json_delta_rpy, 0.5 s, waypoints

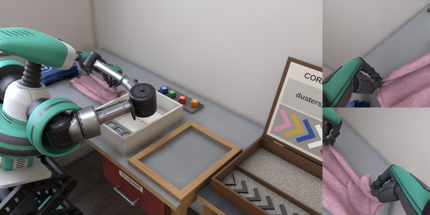R 521 67 74, 14 5 -99, 95 26 15, 0, tips 13 39 125, 22 49 125, 6 50 126, -12 47 121, -27 49 109. L 545 295 41, 21 0 -98, -98 -2 -21, 0, tips 16 -39 125, 22 -51 126, 8 -51 126, -12 -47 122, -28 -49 109. Base. Camera -276 -1080 873, 58 59 -56, 72 -69 2

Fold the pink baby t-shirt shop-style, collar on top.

{"right": {"position": {"x": -6.5, "y": -0.1, "z": -14.2}, "rotation": {"roll": 0.7, "pitch": -3.5, "yaw": 0.0}, "grip": 0.01, "thumb": {"thumb_x": 7.8, "thumb_y": 40.4, "thumb_z": -22.4}, "index": {"index_x": -3.4, "index_y": -22.9, "index_z": -11.4}, "middle": {"middle_x": -1.4, "middle_y": -12.0, "middle_z": -6.2}, "ring": {"ring_x": 0.0, "ring_y": -0.1, "ring_z": 0.0}, "little": {"little_x": -0.6, "little_y": 0.6, "little_z": -0.2}}, "left": {"position": {"x": -1.6, "y": 0.3, "z": -4.5}, "thumb": {"thumb_x": 4.4, "thumb_y": -40.5, "thumb_z": -22.9}, "index": {"index_x": -3.7, "index_y": 23.8, "index_z": -12.1}, "middle": {"middle_x": -2.9, "middle_y": 12.1, "middle_z": -6.8}, "ring": {"ring_x": 0.0, "ring_y": 0.1, "ring_z": -0.7}, "little": {"little_x": 0.1, "little_y": -0.6, "little_z": 0.0}}, "base": {"forward": 0.4, "left": -0.1, "turn_left": 0.1}}
